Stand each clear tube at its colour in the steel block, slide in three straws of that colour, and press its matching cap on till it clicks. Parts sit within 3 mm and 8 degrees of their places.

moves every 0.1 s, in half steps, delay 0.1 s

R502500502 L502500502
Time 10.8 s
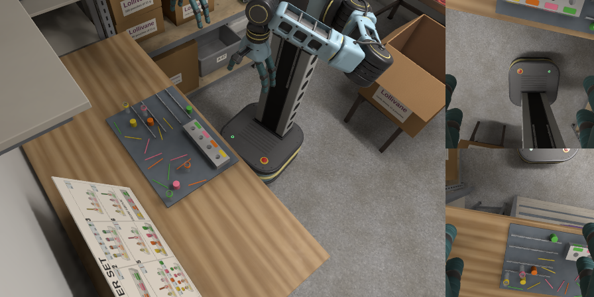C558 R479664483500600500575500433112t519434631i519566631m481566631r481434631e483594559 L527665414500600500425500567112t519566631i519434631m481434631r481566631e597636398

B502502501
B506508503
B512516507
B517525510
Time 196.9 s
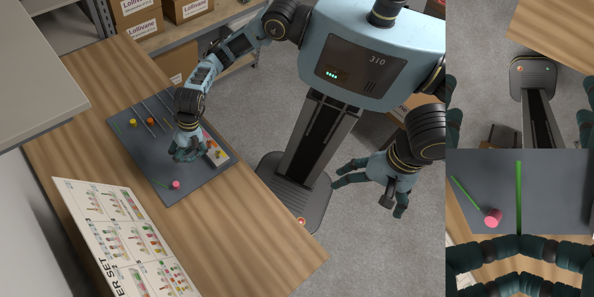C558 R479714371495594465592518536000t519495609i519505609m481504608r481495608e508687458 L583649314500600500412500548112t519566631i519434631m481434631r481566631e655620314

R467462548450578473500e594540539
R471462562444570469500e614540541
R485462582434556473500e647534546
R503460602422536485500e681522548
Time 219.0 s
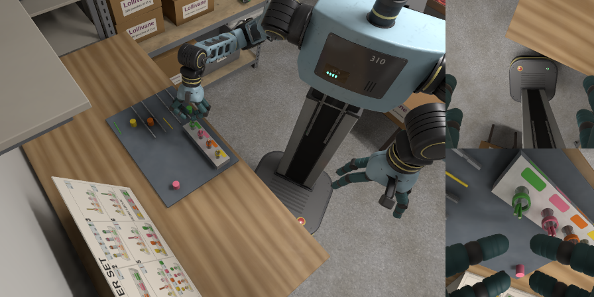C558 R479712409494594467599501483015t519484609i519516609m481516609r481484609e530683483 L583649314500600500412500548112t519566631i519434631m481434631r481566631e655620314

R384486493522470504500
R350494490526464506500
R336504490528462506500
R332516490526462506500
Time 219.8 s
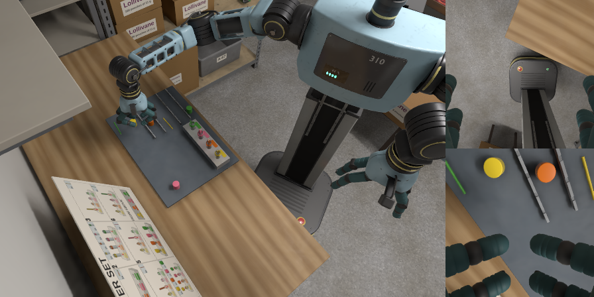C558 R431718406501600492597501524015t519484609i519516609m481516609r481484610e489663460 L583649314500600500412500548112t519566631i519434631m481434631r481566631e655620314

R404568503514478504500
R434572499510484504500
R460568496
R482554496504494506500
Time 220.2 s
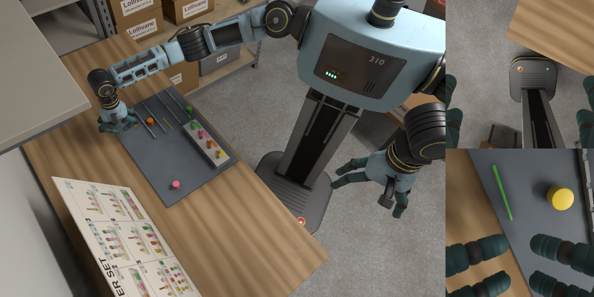C558 R417730407502600499594499533015t519484609i519516609m481516609r481484610e485664442 L582649314500600500412500548112t519566631i519434631m481434631r481566631e655620314

R496538498
R502522498502498504500
hold
hold
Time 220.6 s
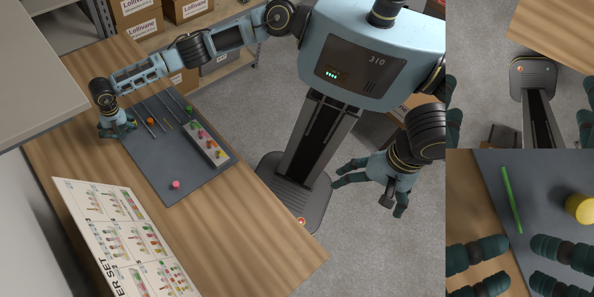C558 R416735407500600500594500534015t519484609i519516609m481516609r481484610e485664438 L583649315500600500412500548112t519566631i519434631m481434631r481566631e655620314

hold
hold
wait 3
R506496500
hold
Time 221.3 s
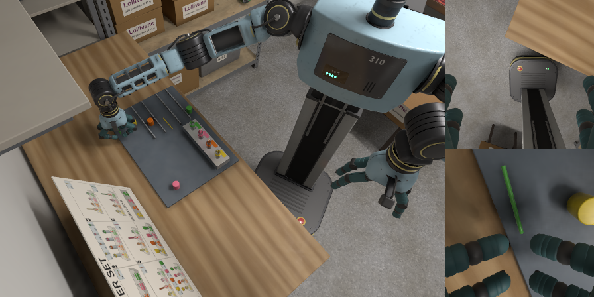C558 R416735406500600500594500534015t519484609i519516609m481516609r481484610e485664438 L583649314500600500412500548112t519566631i519434631m481434631r481566631e655620314

hold
hold
R504510504500502500500
R504522506
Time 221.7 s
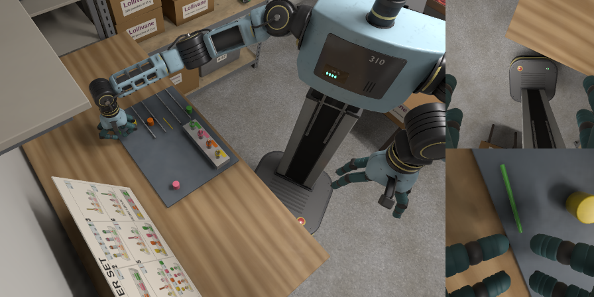C558 R417735406500600500594500534015t519484609i519516609m481516609r481484610e485664438 L583649314500600500412500548112t519566631i519434631m481434631r481566631e655620314

R504530506
R504528504
R504522502
R504514500
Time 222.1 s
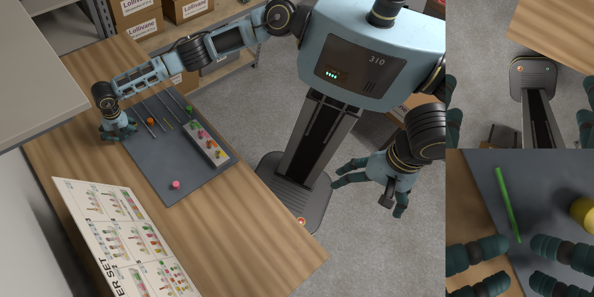C558 R417740407500600500594500533015t519484609i519516609m481516609r481484610e486665435 L583649314500600500412500548112t519566631i519434631m481434631r481566631e655620314

R504506500
hold
hold
hold
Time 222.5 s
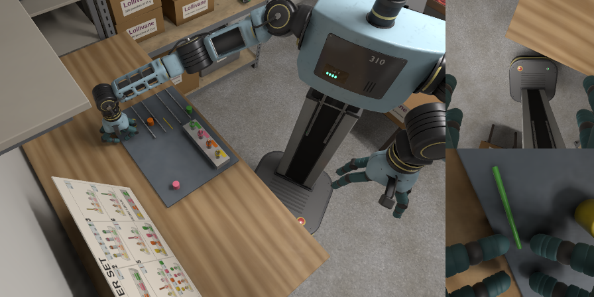C558 R417742407500600500594500533015t519485609i519516609m481515609r481484610e486665434 L583649314500600500412500548112t519566631i519434631m481434631r481566631e655620314

R504502502
hold
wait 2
Rt500505500i500495500m500495500r500505499
hold
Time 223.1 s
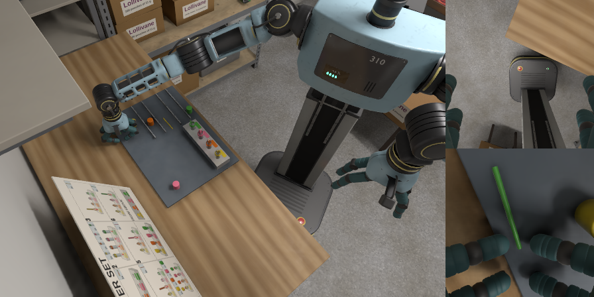C558 R417742407500600500594500533014t519485609i519515609m481515609r481485609e486665434 L583649314500600500412500548112t519566631i519434631m481434631r481566631e655620314

Rr500505499
Rt500505500i500495500m500495500r500505500
Rt500505500i500496500m500496500r500500501
Ri500496500m500496500
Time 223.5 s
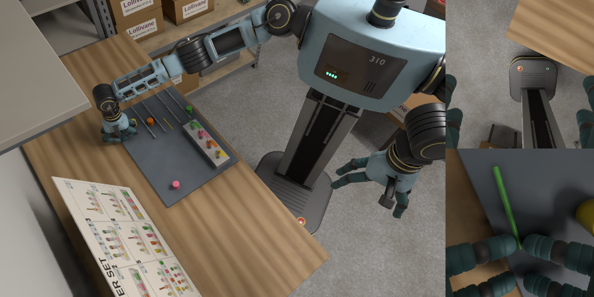C558 R417742407500600500594500533001t519492609i519509609m481509609r481489609e486665433 L583649314500600500412500548112t519566631i519434631m481434631r481566631e655620314

R506502502t500504500i500496500m500496500r500499500
Rt500501499i500498499m500498499r500503498
Rt500501499i500497498m500497498r500505497
Rm500499498
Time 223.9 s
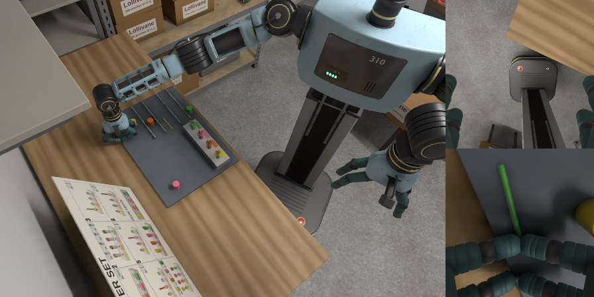C558 R417742407500600500594500533000t519494608i519507608m481506608r481489609e486665433 L583649314500600500412500548112t519566631i519434631m481434631r481566631e655620314

Rt500502499i500497498m500498498r500506497
R506494502m500498499
R506486502
R510462502t500502499i500496498r500506496
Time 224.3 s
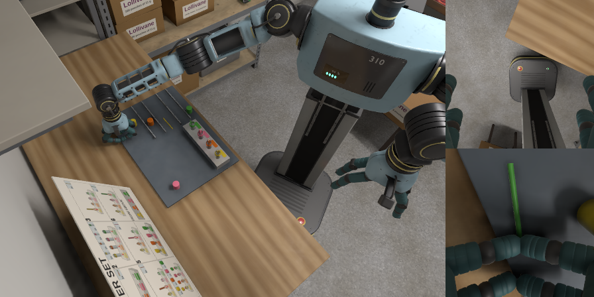C558 R416742407500600500594500533000t519495608i519506608m481504606r481489609e486665434 L582649314500600500412500548112t519566631i519434631m481434631r481566631e655620314

R516436502498502500500m500498499r500507495
R530416500486506502500t500503498i500495497r500506496
R544408495472510504500m500496498r500506496e515494624
R558408491460512504500t500504498i500494496r500506496e526490636
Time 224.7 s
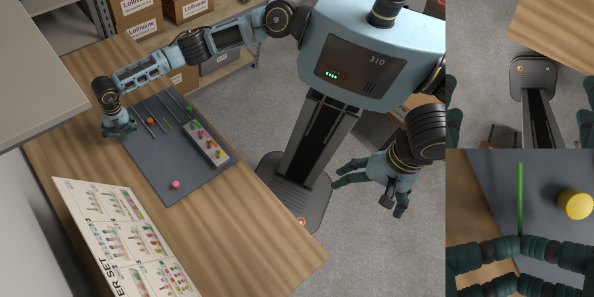C558 R420730406498600494595504530000t519495608i519506608m481504606r481492608e486665449 L583649314500600500412500548112t519566631i519434631m481434631r481566631e655620314

R570412489452514505500t500504497m500495497r500507495e540494630
R584414487444514503500t500505497i500493495e565518621
R596414491434518501500i500492494m500494496r500508494e595552607
R612412501422522499500t500506496i500491494e637588592
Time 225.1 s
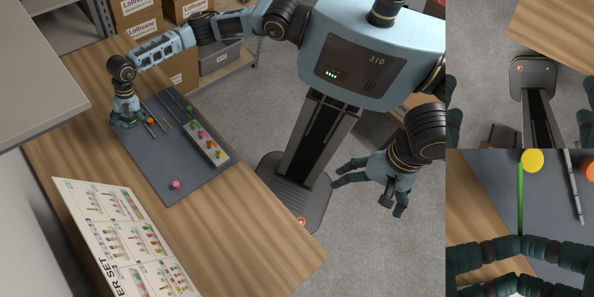C558 R433716402493593465597514519000t519495608i519506608m481504606r481493608e496668470 L583649314500600500412500548112t519566631i519434631m481434631r481566631e655620314

R626412513412524499500i500490493m500493496r500509494
R636420524406524497500i500490492m500492495r500510493
R640432530404524493500t500507494i500489491r500510492
R640448534402520491500
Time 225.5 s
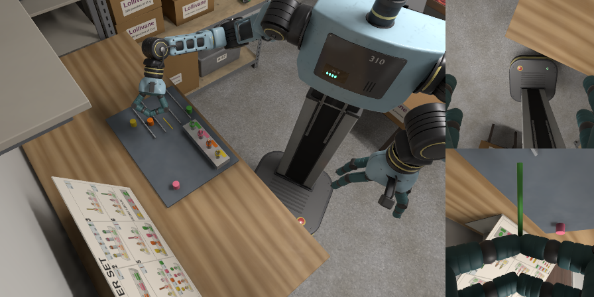C558 R454703404486564425598517497000t519495608i519506609m481503606r481493608e528685480 L583649315500600500412500548112t519566631i519434631m481434631r481566631e655620314

R636462534400516489500t500508494i500488490m500491493r500511491
R626480537402512489500
R610494537410508489500t500508493i500487488m500490492r500512489
R578508529434504491500
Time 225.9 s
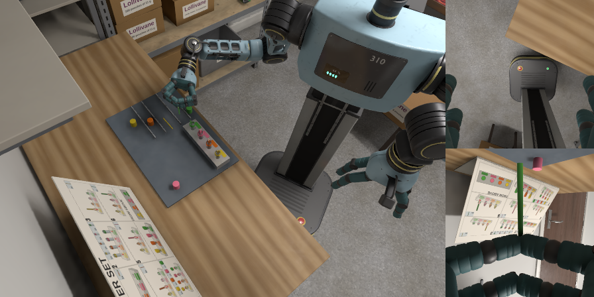C558 R475697409482518403598506482000t519495608i519506609m481503606r481493608e561692471 L583649314500600500412500548112t519566631i519434631m481434631r481566631e655620314

R546514517458500494500t500509492i500486487m500489491r500513488
R522518510
R508518504t500510492i500485486m500488490r500514487
R504514502
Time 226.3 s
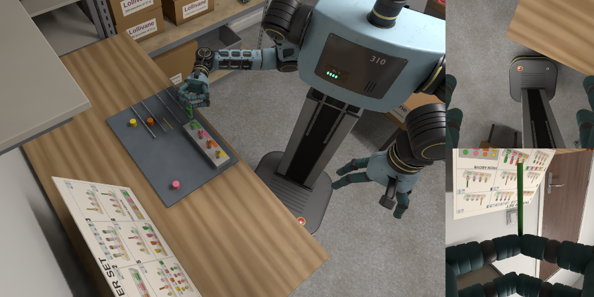C558 R481700411481500402598500481000t519495608i519506609m481503606r481493608e567693466 L583649314500600500412500548112t519566631i519434631m481434631r481566631e655620314

hold
R502502502
hold
Ri500484485r500515487
hold
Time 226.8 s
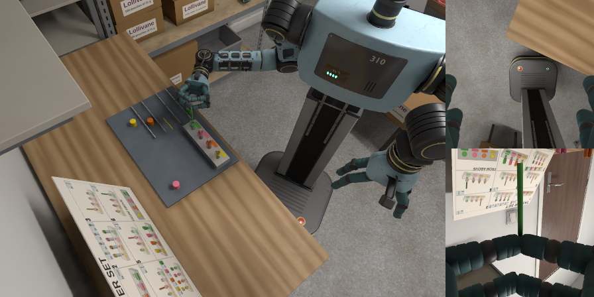C558 R481701411482500402598500482000t519495608i519506609m481503606r481493608e567693466 L583649314500600500412500548112t519566631i519434631m481434631r481566631e655620314

hold
hold
R500500502
Re498504492
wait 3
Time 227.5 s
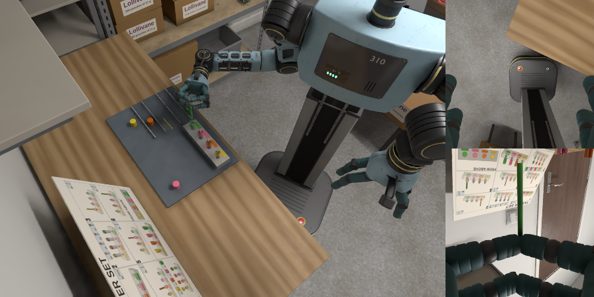C558 R481701411482500402598500482000t519495608i519506609m481503606r481493608e567694465 L583649314500600500412500548112t519566631i519434631m481434631r481566631e655620314

R498500500504502500500
R494500496512506498500
R486502488524510494500
R482504484536514492500
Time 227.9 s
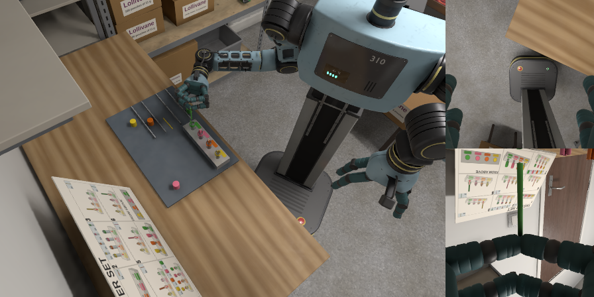C558 R480701410479507402598500479000t519495608i519506609m481503606r481493608e567693466 L583649314500600500412500548112t519566631i519434631m481434631r481566631e655620314

R480506480540514490500
R480506482540514492500
R484502486530512494500
R488502490522510496500
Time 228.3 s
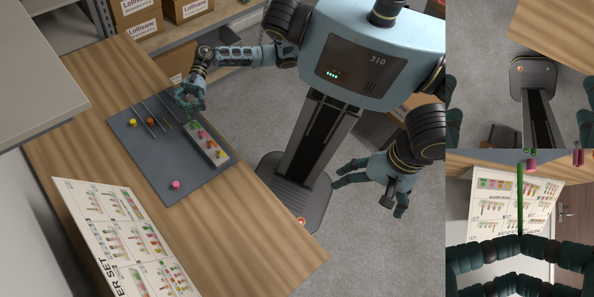C558 R476703407473529408596500472000t519495609i519506609m481503606r481493608e566691470 L583649314500600500412500548112t519566631i519434631m481434631r481566631e655620314

R494506496
R498514498
R502516500
R502516502
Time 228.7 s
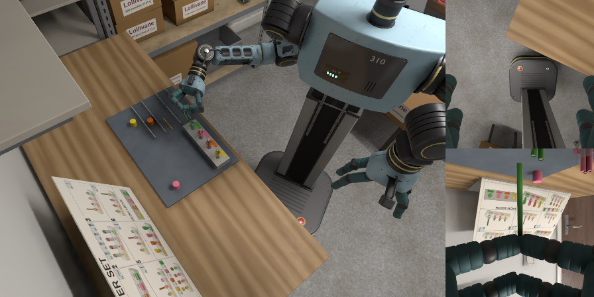C558 R475705406471534410595500469000t519495609i519506609m481503606r481493608e566691471 L583649314500600500412500548112t519566631i519434631m481434631r481566631e655620314

R504510502
R506504502
R508500500
R508500500
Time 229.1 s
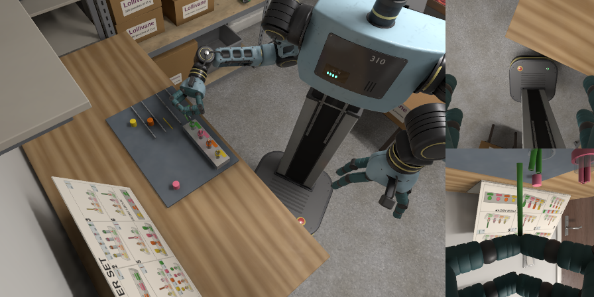C558 R476706406471534410595500469000t519495609i519506609m481503606r481493608e567691470 L583649314500600500412500548112t519566631i519434631m481434631r481566631e655620314

R508500500
R508500502
R508498502
R508498502
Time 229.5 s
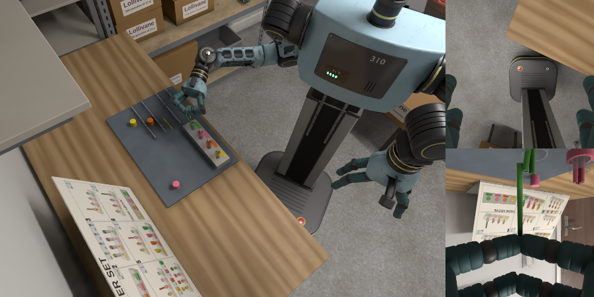C558 R477706406471534410595500469000t519495609i519506609m481503606r481493608e568691470 L583649314500600500412500548112t519566631i519434631m481434631r481566631e655620314

R508498502
R508500500
R508500500
R508500500
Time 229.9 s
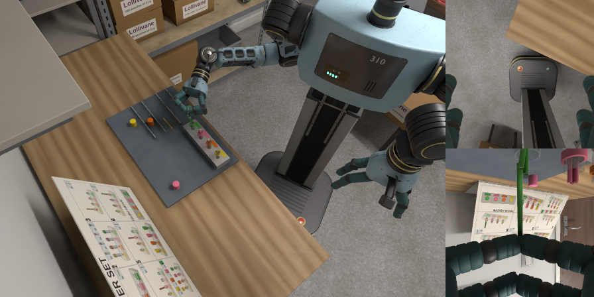C558 R478706406471534410595500469000t519495609i519506609m481503606r481493608e569690470 L583649314500600500412500548112t519566631i519434631m481434631r481566631e655620314

hold
hold
R498498502
R494498504
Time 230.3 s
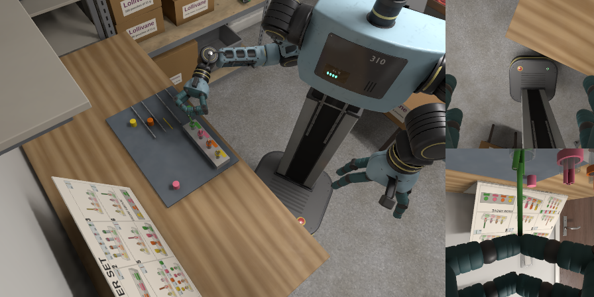C558 R478706406471534410595500469000t519495609i519506609m481503606r481493608e569690470 L583649314500600500412500548112t519566631i519434631m481434631r481566631e655620314

R486498504
R482498506
R478498504
R480500506
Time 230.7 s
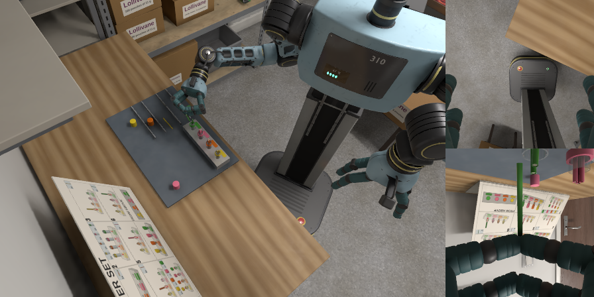C558 R475706406471534410595500469000t519495609i519506609m481503606r481493608e566691471 L583649314500600500412500548112t519566631i519434631m481434631r481566631e655620314

R486504506496498500500
R494508510488496502500
R502514516476490506500
R508520522464488508500
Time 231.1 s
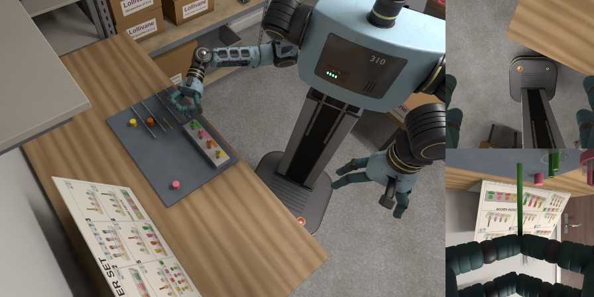C558 R474707408473528408596499472000t519495609i519506609m481503606r481493608e564692470 L583649314500600500412500548112t519566631i519434631m481434631r481566631e655620314

R508522524458486510500
R508520524460486510500
R506516518468490508500
R504510514478492506500
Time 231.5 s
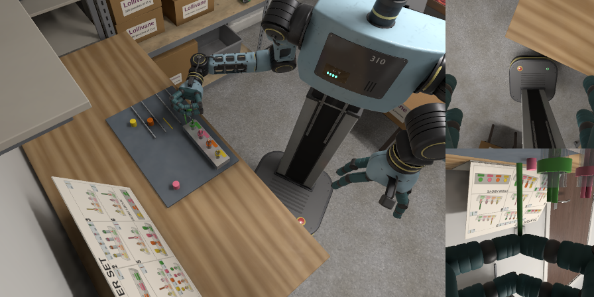C558 R475710411480506402598499480000t519495609i519506609m481503606r481493608e562695466 L583649314500600500412500548112t519566631i519434631m481434631r481566631e655620314

R504504508488496504500
hold
R502500502
hold
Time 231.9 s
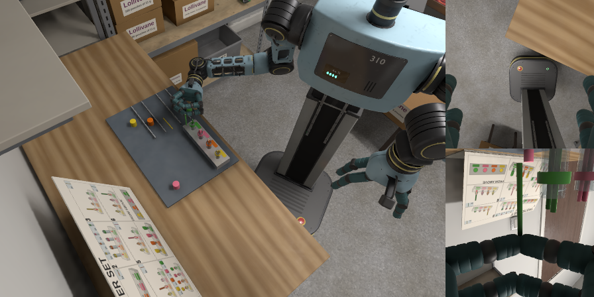C558 R475711412481500402598500481000t519495609i519506609m481503606r481493608e560695465 L583649314500600500412500548112t519566631i519434631m481434631r481566631e655620314

hold
R500500502506502498500
R502500502514508494500
R502502502530514486500e532486514
R504500502542522480500
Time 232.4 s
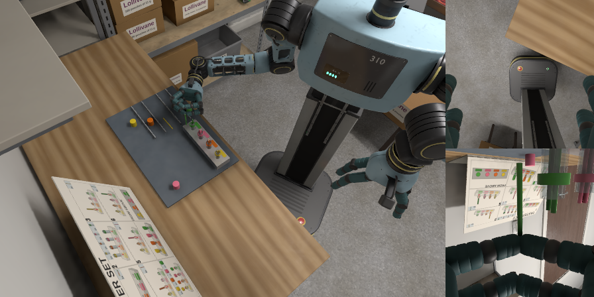C558 R475712412478508403598498478000t519495609i519506609m481503606r481493608e563694466 L583649314500600500412500548112t519566631i519434631m481434631r481566631e655620314

R504500504552526475500
R504500504556530473500
R502500504558532471500e518468542
R500500502560532473500
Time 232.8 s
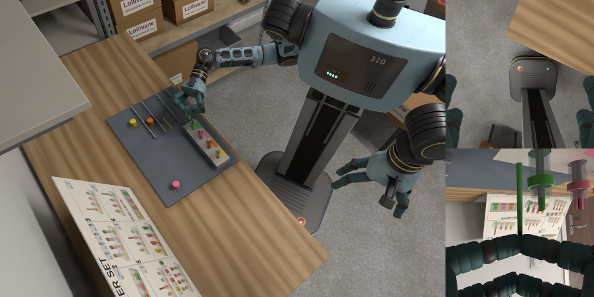C558 R475713413468542415592493461000t519495609i519506609m481503606r481493608e569689472 L583649314500600500412500548112t519566631i519434631m481434631r481566631e655620314

R500498502560532473500
R500500500560530473500
R498500502556530473500
R498500504550528477500
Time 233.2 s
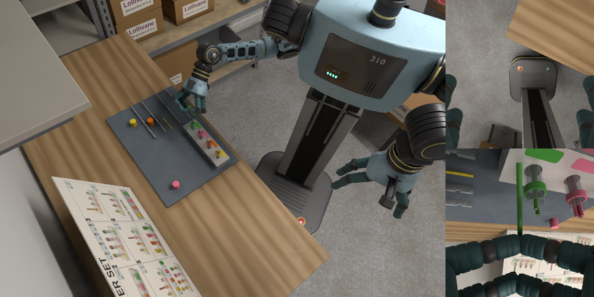C558 R475714413465572440583495445000t519495609i519506609m481503606r481493608e563688477 L583649314500600500412500548112t519566631i519434631m481434631r481566631e655620314

R498500504538522484500
R498500504526516488500
R500498502516508494500
hold
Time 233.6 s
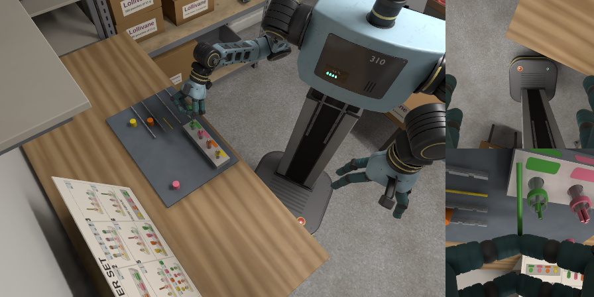C558 R475714413465584458576499435000t519495609i519506609m481503606r481493608e555690477 L583649314500600500412500548112t519566631i519434631m481434631r481566631e655620314

R502498502
hold
hold
R500494500
R500486498496498500500
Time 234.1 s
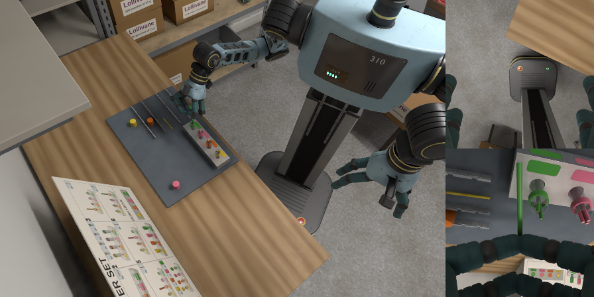C558 R475714414466585460576500435000t519495609i519506609m481503606r481493608e555690477 L583649314500600500412500548112t519566631i519434631m481434631r481566631e655620314

R504472494482490506500
R508458492464478512500
R514450490442466521500e566488497
R516446490428460529500e572490487
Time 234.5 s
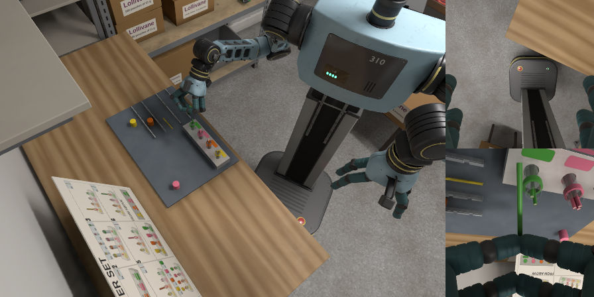C558 R476708411467575443583494444000t519495609i519505609m481503606r481493608e559689477 L583649314500600500412500548112t519566631i519434631m481434631r481566631e655620314

R514452494420460535500e566498473
R512458502416462539500e548510459
R510470508416466539500e525522448
R510480514418470539500e503532442
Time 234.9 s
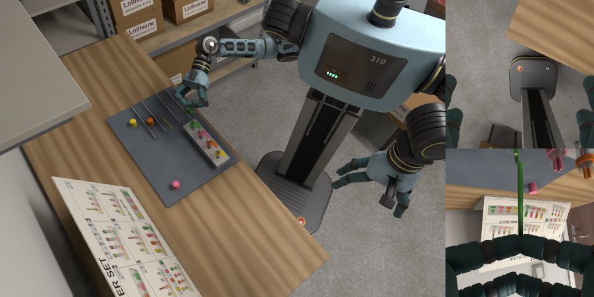C558 R479701410474535410595492469000t519496608i519505609m481503606r481493608e568690472 L583649314500600500412500548112t519566631i519434631m481434631r481566631e655620314

R508492514434478533500
R506500512452484525500
R504508508472492514500
R504514504
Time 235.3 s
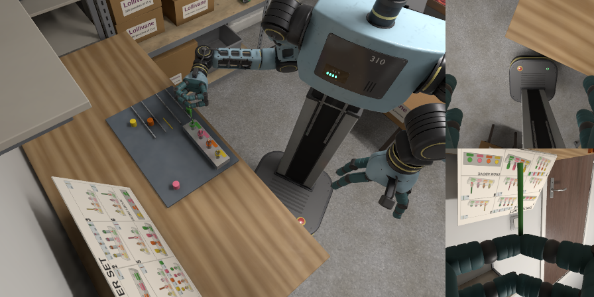C558 R480699411481502402598499481000t519496608i519505609m481503606r481493608e566694465 L583649314500600500412500548112t519566631i519434631m481434631r481566631e655620314

R504512502
hold
hold
hold
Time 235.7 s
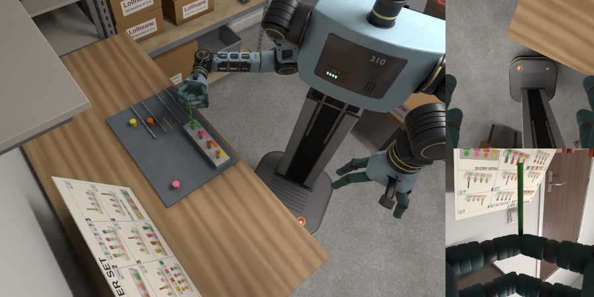C558 R480701411481500402598500481000t519496608i519505609m481503606r481493608e566694464 L583649314500600500412500548112t519566631i519434631m481434631r481566631e655620314

hold
R502502502
R502506502
R502508502502498500500
R502512502i500484484r500515486
R502512502
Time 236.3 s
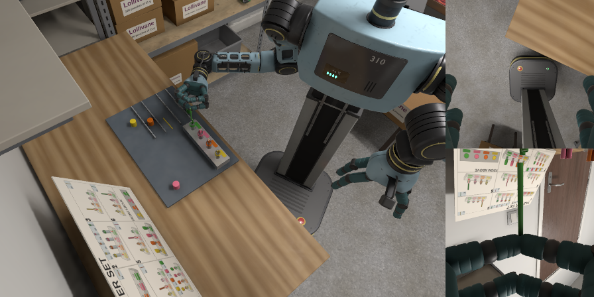C558 R480702411482500402598500482000t519496608i519505609m481503606r481493608e566694464 L583649314500600500412500548112t519566631i519434631m481434631r481566631e655620314

R502514502
R502514500
R500514502
R500514502
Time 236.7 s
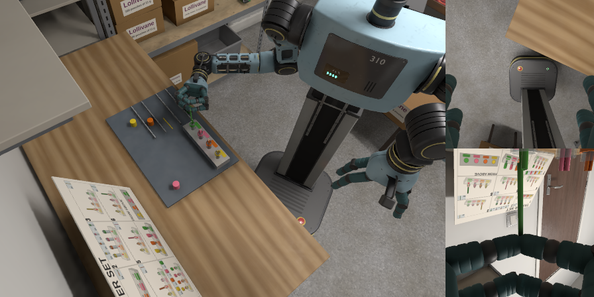C558 R480705411482501402598500482000t519495609i519505609m481503606r481493608e566694464 L583649314500600500412500548112t519566631i519434631m481434631r481566631e655620314

R500514502
R502514502
R502514502
R502514502
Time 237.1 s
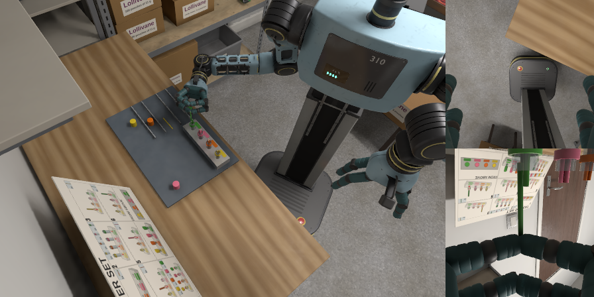C558 R480707411482501402598500482000t519495609i519506609m481503606r481493608e565695464 L583649314500600500412500548112t519566631i519434631m481434631r481566631e655620314

R500514500
R500514500
R500514502
R502514502
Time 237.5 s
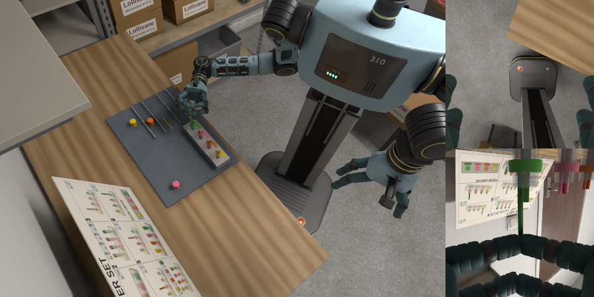C558 R480710411482501402598500482000t519495609i519506609m481503606r481493608e565695463 L583649314500600500412500548112t519566631i519434631m481434631r481566631e655620314

R502514502
R502514502
R502514500
R502514500
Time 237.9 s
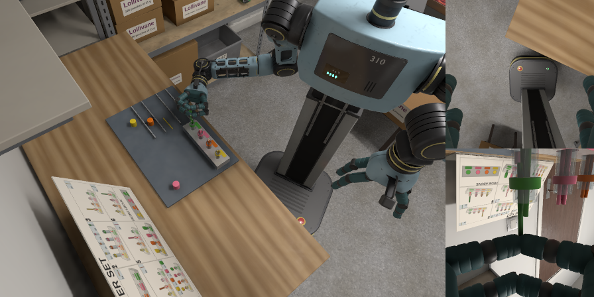C558 R480712411482501402598500482000t519495609i519506609m481503606r481493608e564695463 L583649314500600500412500548112t519566631i519434631m481434631r481566631e655620314

R500512502
R500510502
hold
R502504502
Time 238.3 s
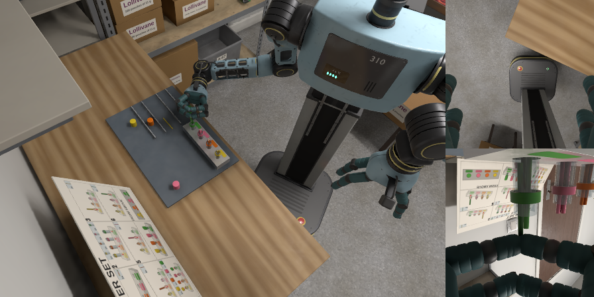C558 R480714411482501402598500482000t519495609i519506609m481503606r481493608e564696463 L583649314500600500412500548112t519566631i519434631m481434631r481566631e655620314

hold
Rt500509493i500484483
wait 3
R502498500
R504498498
hold
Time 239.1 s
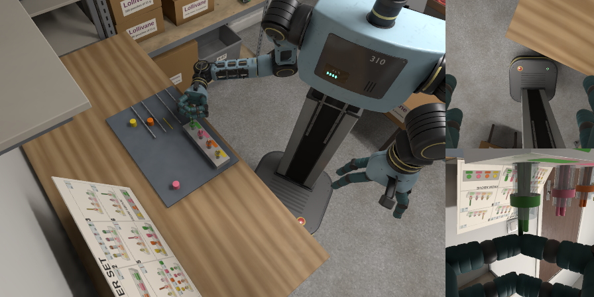C558 R480714411482501402598500482000t519495609i519506609m481503606r481493608e564695463 L583649314500600500412500548112t519566631i519434631m481434631r481566631e655620314

R504500498
R504500500
hold
hold
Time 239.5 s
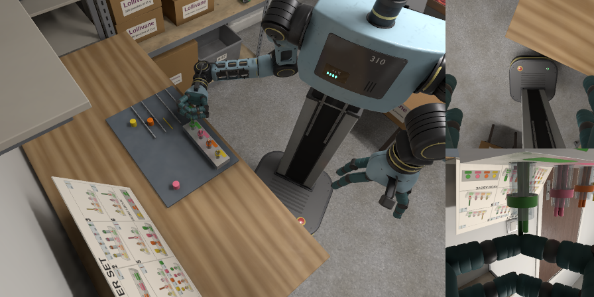C558 R480715411482501402598500482000t519495609i519506609m481503606r481493608e564695463 L583649314500600500412500548112t519566631i519434631m481434631r481566631e655620314

R504498502
hold
hold
hold
